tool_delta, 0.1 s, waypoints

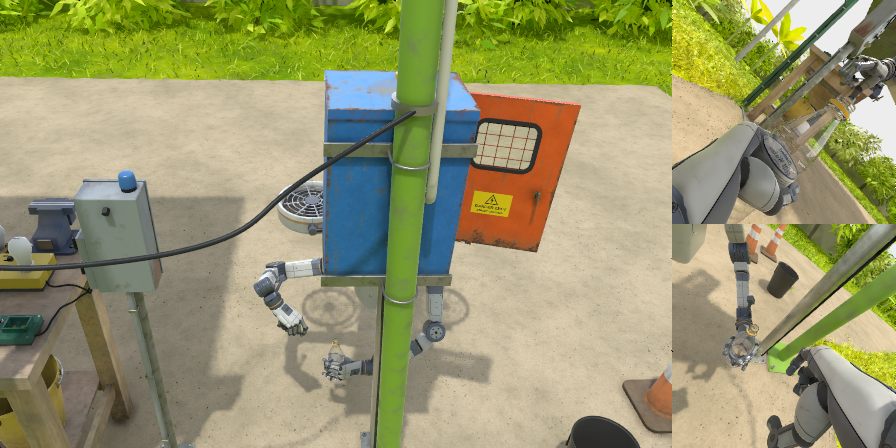R -117 1541 1479, 1 100 -1, 91 -1 -42, 39, tips 15 10 115, 15 84 116, 7 44 74, -10 40 66, -21 39 60. L 19 1729 1518, -85 -1 52, 51 14 85, 22, tips 15 -23 123, 20 -66 124, 4 -53 124, -13 -56 120, -28 -88 109. Camera 2029, 2 57 82, 100 -3 0

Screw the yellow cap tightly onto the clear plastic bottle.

R500500492500499500500t500500500m500500500r500500500l500500500 L510499500500500500485t501492499i501503499m501503500r500501500l500500500
